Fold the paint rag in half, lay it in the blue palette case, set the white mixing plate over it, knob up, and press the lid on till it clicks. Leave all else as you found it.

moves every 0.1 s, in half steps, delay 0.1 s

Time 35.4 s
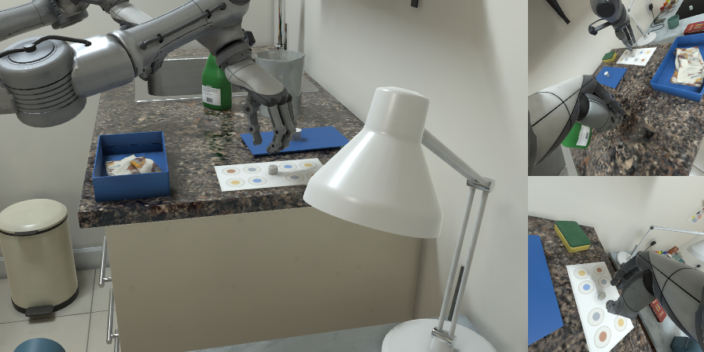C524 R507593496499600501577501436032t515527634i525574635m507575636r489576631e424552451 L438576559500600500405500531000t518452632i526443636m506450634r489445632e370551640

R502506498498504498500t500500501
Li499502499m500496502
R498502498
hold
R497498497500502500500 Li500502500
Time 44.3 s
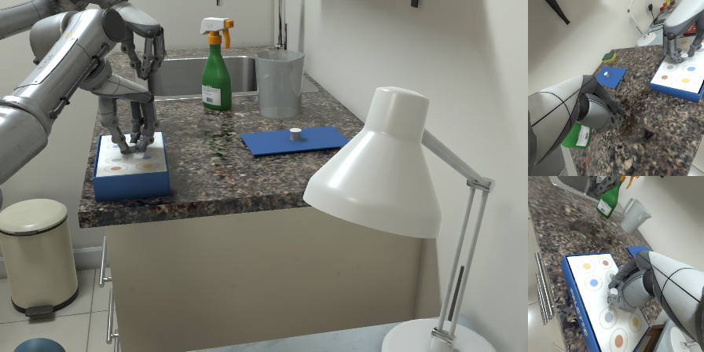C524 R443594496503600499565498576010t516538634i525564635m507563636r489558631e413569395 L438575558500600500405500531000t518454633i526444636m506447635r489445632e370550640

Li500502499
hold
hold
R496508499
R496516499
R498518498 Li499503499
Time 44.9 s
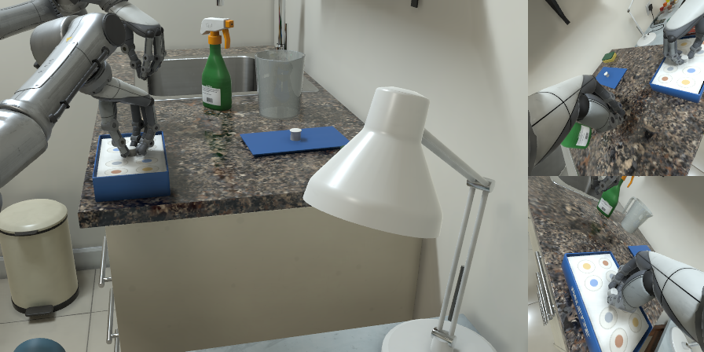C524 R442597496503600499565498576010t516538634i525564635m507563636r489558631e413570395 L438575558500600500405500531000t518454633i526444636m506447635r489445632e370550640

R498516498
R498510500
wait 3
Rt501508498i499495499m500497499
Rt500502500i500499500m500499500
Rt500499500i500501500m500501500
Rr500501500
Rt500499500i500501500m500501500r500502500
